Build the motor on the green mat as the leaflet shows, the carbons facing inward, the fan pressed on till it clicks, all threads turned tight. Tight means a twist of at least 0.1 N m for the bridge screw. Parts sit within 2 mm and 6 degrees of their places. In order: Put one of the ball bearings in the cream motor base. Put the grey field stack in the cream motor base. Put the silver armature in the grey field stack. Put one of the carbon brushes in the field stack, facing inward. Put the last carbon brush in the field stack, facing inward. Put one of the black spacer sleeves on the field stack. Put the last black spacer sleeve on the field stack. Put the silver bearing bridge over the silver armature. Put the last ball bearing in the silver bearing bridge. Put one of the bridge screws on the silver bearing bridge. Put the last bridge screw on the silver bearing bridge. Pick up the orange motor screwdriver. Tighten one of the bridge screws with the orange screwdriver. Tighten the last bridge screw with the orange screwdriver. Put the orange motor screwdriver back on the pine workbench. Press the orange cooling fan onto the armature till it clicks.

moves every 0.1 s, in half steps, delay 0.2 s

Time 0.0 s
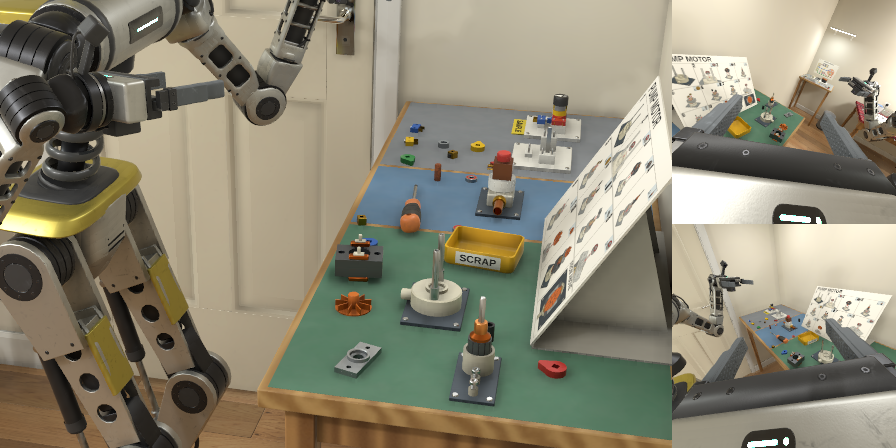C525 R463601574571507570570486430110e384655554 L513599690527507404404491472110e469661743

hold
B505500496
B518500485
B533499472
B545498462
R503502497 L504502495 B551498457
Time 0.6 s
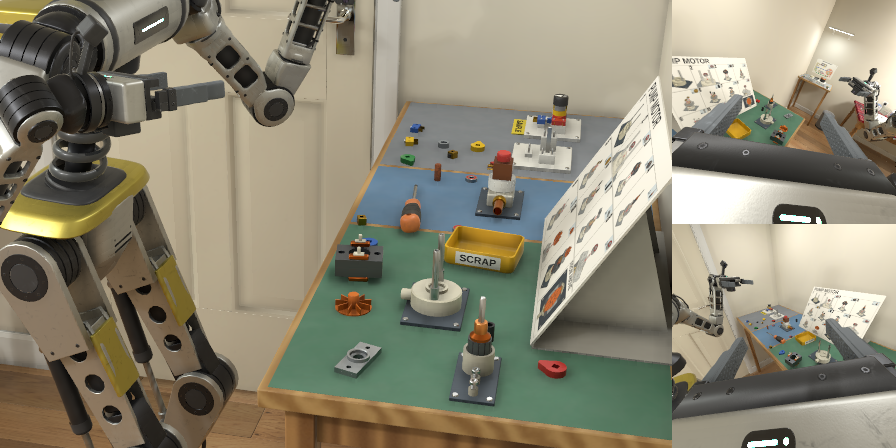C525 R465601569574507567567486427110e386655553 L521599684523507403403491477110e480661738

B548499459
B539499467
B524499479
hold
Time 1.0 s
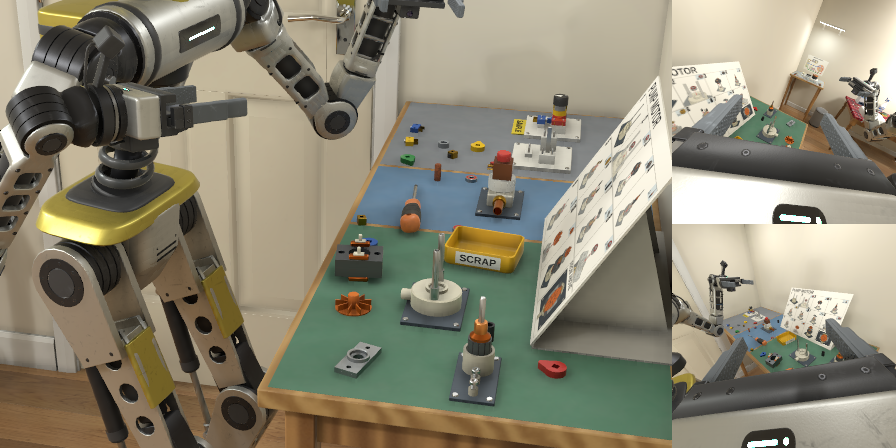C525 R475602556582507557558487419110e393655551 L544599663511507401401491489110e508661722

L495498506
hold
R502500501
L503500497
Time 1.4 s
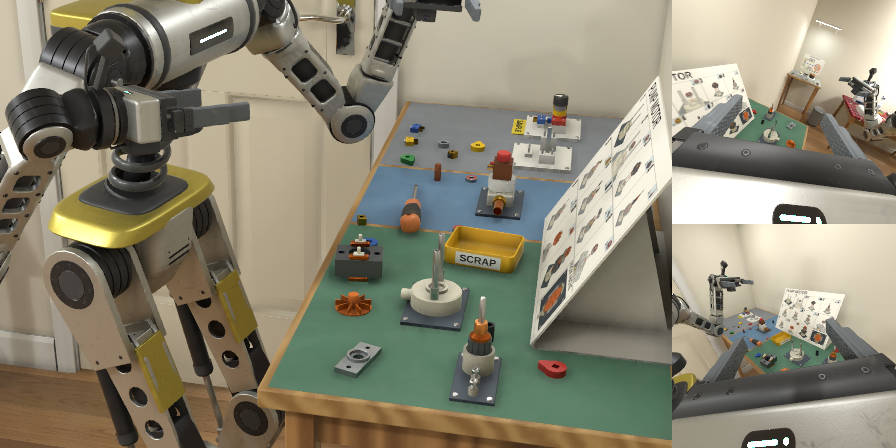C525 R474601555582507556557486419110e394655550 L545599661509507401401491490110e511661720

hold
R500500500
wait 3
L509512492507498501489
L518526484514498501479
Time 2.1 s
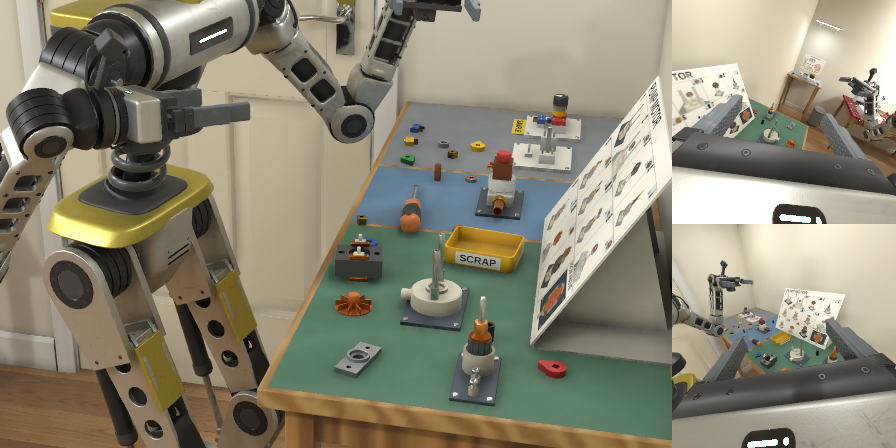C525 R475601555582507556557487419110e394655550 L545599661509507401401491490110e511661720

L522546479523496500500
L525564479527494501489
L524574480530494501500
L522576482532496502490
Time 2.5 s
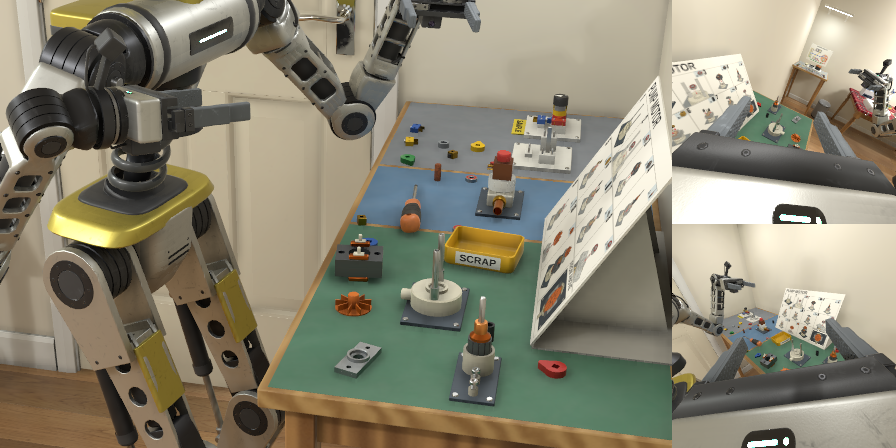C525 R475601555582507556557487419110e394655550 L549607657512520403401492486078e511659723

L520576485532494502500e498496512
L519576487532494502500e498496509
L514576489530494504500e498494512
L515578491530494504500e498494512
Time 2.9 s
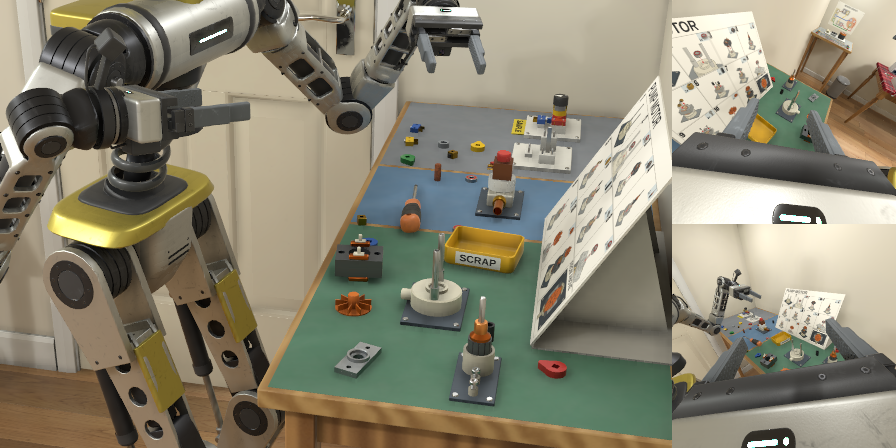C525 R475601555582507556557487419110e394655550 L554626653515545412402495480068e511658726

L512578494530494504500e501494508
L511576496532494505500e503494505
L508578496532494505500
L507578498530494504500
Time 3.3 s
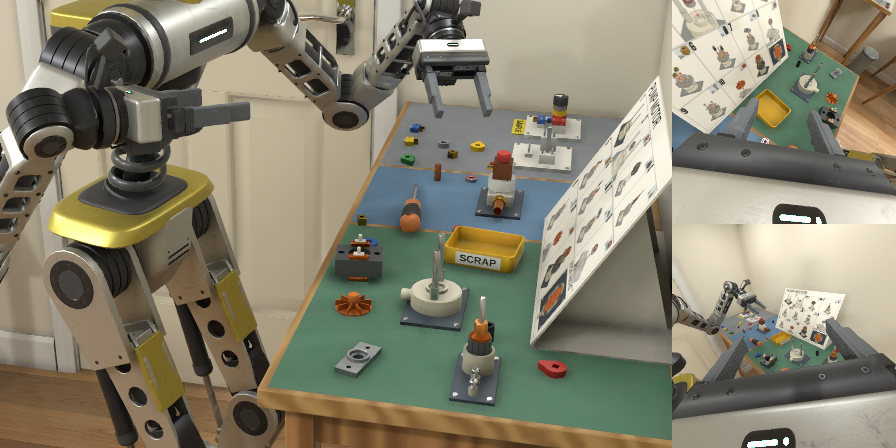C525 R475601555582507556557486419110e394655550 L557643651517565426403497475068e511657728

L506578502529494505500
L505576504531494507500
L503572503528496507500
L500566503522496505500e499508489
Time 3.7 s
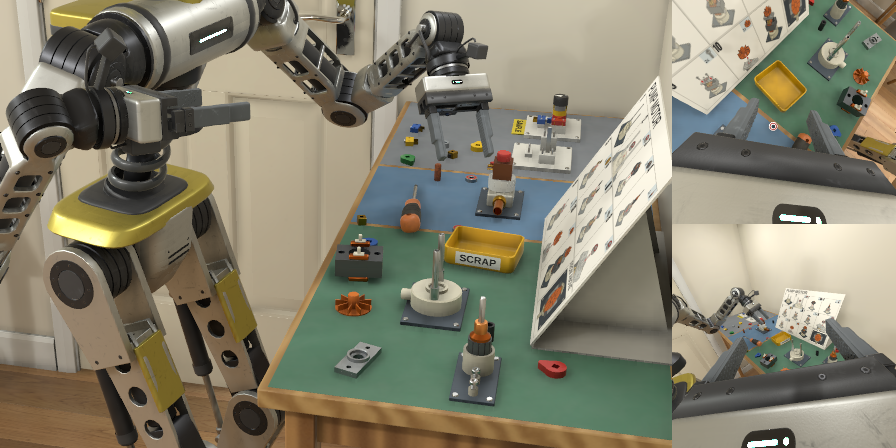C525 R475601555582507556557486419110e394655550 L558659651517579442404499471068e512656728

L500552503513498503500
L499536502
L500520500
L500508500
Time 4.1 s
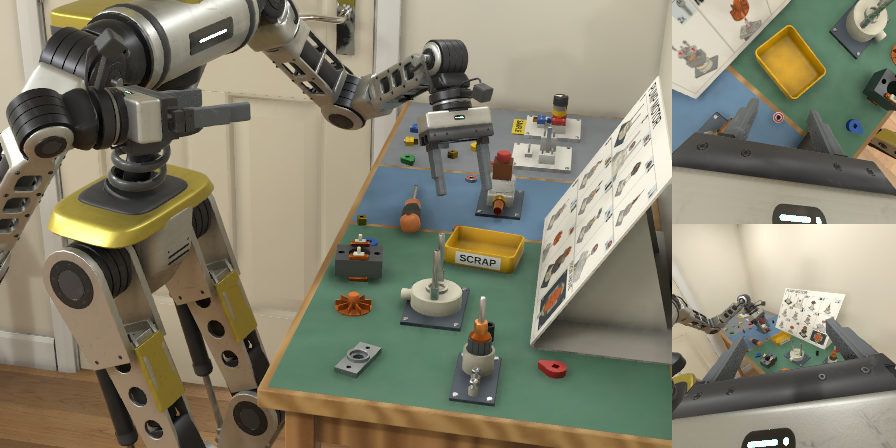C525 R475601555582507556557487419110e394655550 L559672652515587454405500469068e511658727

L500502500
hold
hold
L497510503500498500465
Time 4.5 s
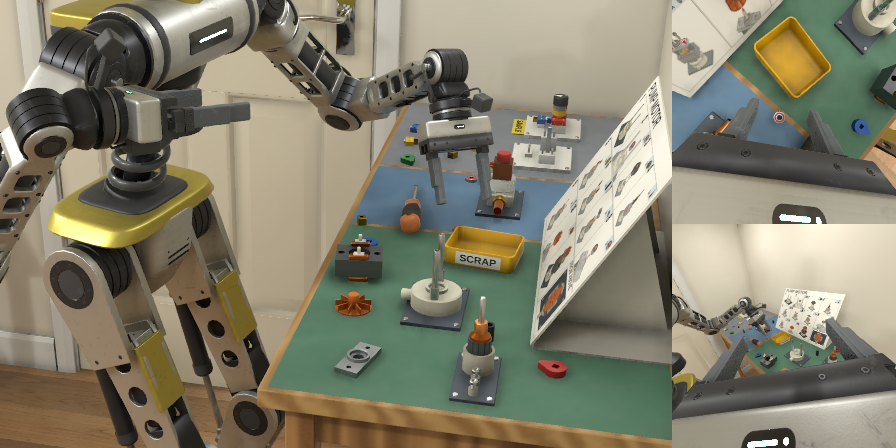C525 R475601555582507556557486419110e394655550 L559674652515587454405500469068e510658728

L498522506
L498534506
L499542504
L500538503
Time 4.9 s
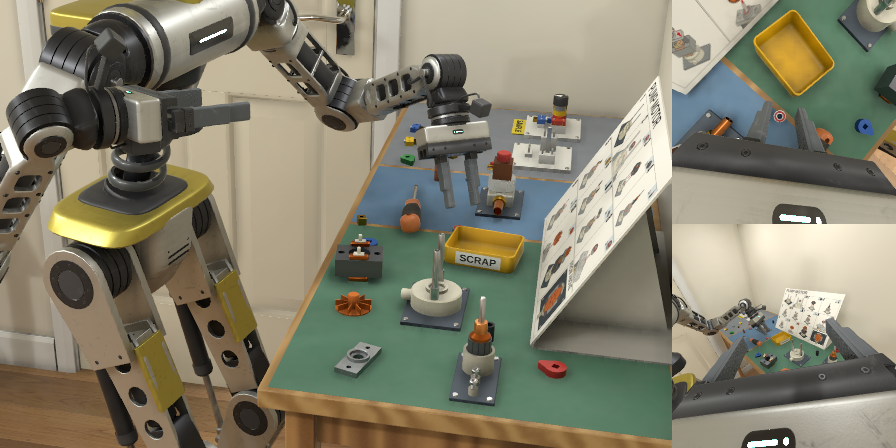C525 R475601555582507556557486419110e394655550 L558678653516587454405500468033e508659729

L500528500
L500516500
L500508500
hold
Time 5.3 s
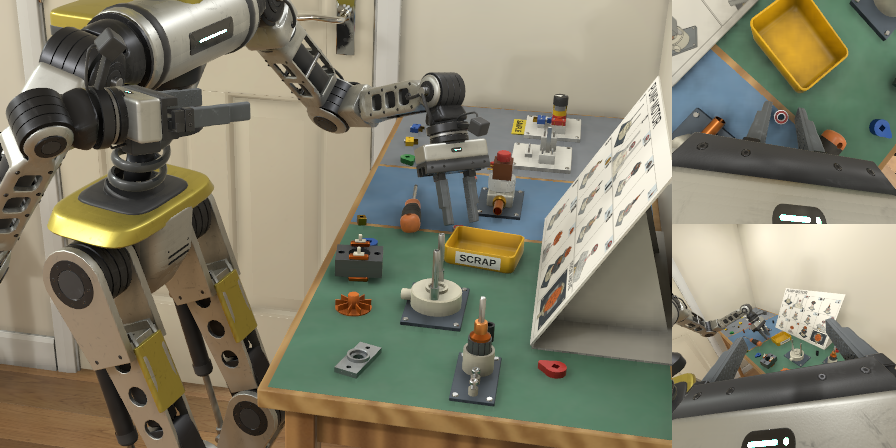C525 R475601555582507556557486419110e394655550 L558685653516587454405500468033e505660730

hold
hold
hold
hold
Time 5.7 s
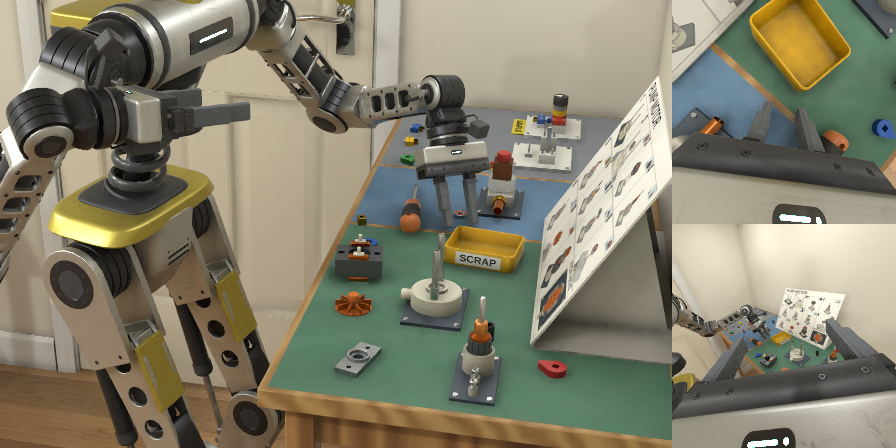C525 R475601555582507556557487419110e394655550 L558685653516587454405500468033e505660730

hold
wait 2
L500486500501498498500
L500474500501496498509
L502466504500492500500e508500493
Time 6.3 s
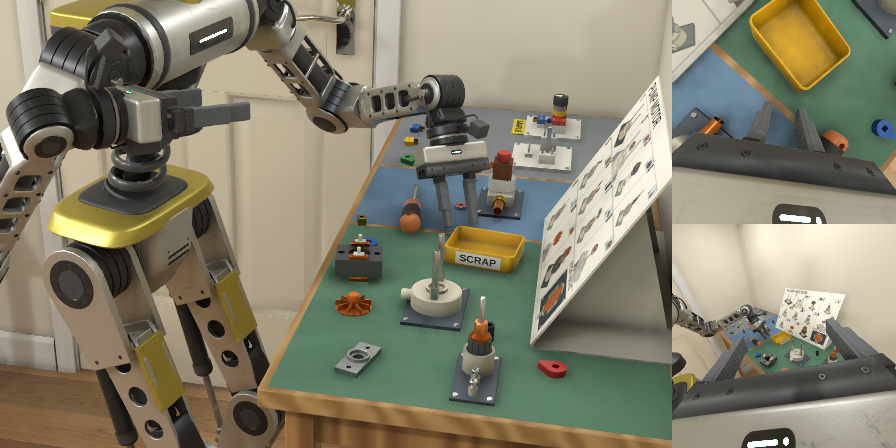C525 R475601555582507556557487419110e394655550 L558684653516587454406500467033e505660730

L502464507499484502515
L501464511500476500500
L502464517500470500508
L504468524500468500500
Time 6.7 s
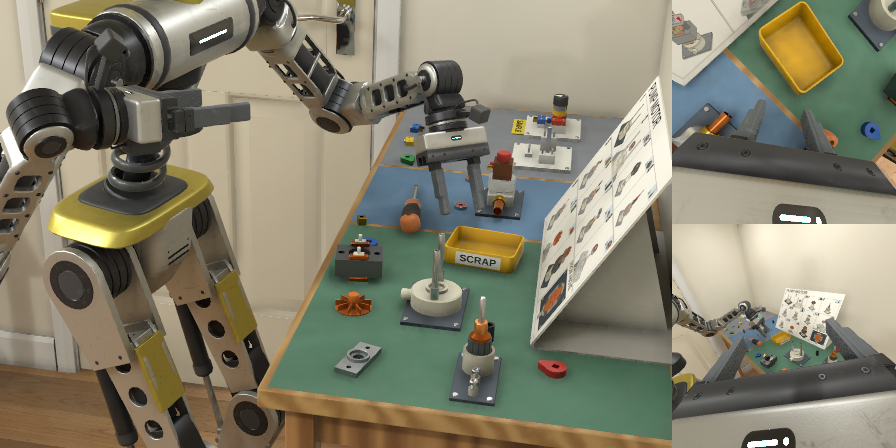C525 R475601555582507556557487419110e394655550 L559676654522587456410500456050e506660729

L505474529500468500508
L504478534500468500500
L504482537502468501500
L504488539502468501500
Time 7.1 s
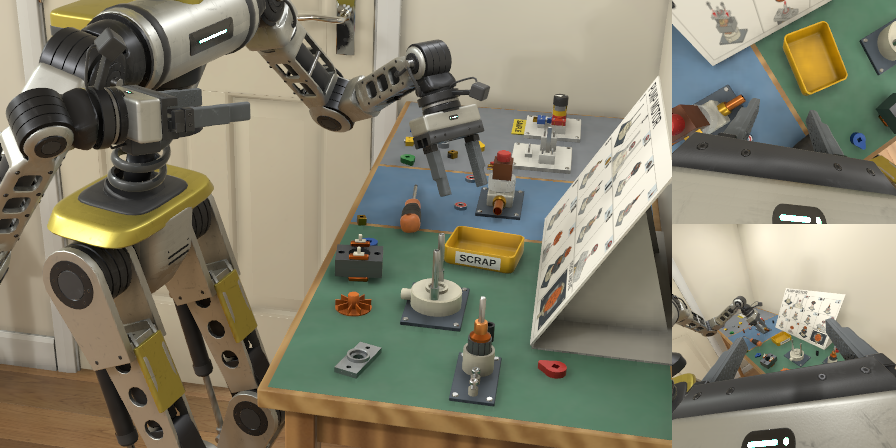C525 R475601555582507556557486419110e394655550 L559670660531587462422500438066e506659731

L503492541500468500500e486494520
L502496542500468500500e488486531
L503502541500470500500e486488527
L504510537501474498500
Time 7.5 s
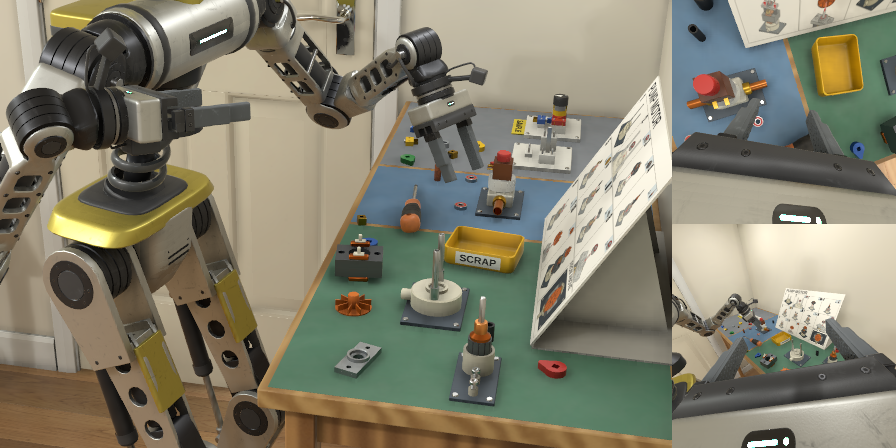C525 R475601555582507556557486419110e394655550 L560668670540587472442500418066e503658735

L500520531500480500500
L501524518500488500500
L501524506
L500518500
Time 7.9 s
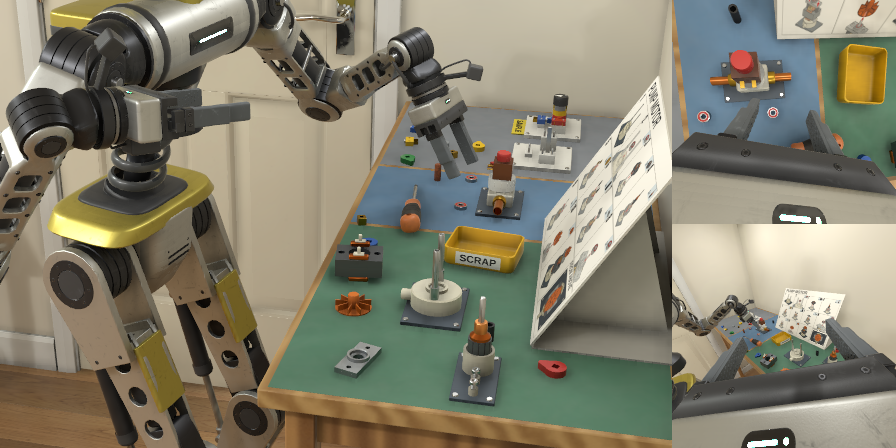C525 R475601555582507556557486419110e394655550 L560671676544587478455500411066e498658739

L500508500
hold
hold
hold
